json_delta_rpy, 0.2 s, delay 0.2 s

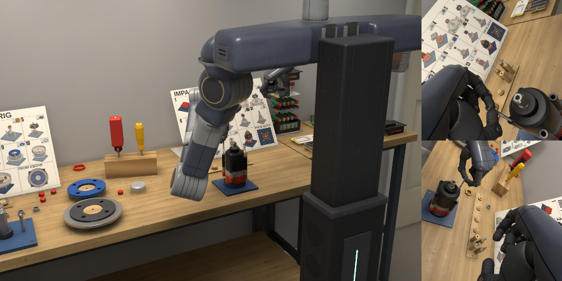R 501 -195 274, -1 0 -100, 30 95 -1, 16, tips 17 26 107, 17 69 108, 6 43 74, -10 40 66, -21 39 59. L 471 32 161, 6 -9 -99, -71 69 -11, 0, tips 18 -38 106, 20 -52 107, 7 -45 63, -10 -43 56, -22 -41 51. Base. Camera -891 692 743, 85 -39 -36, -42 -91 -2

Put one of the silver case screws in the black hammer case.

{"left": {"position": {"x": -0.5, "y": -0.3, "z": -14.8}}}
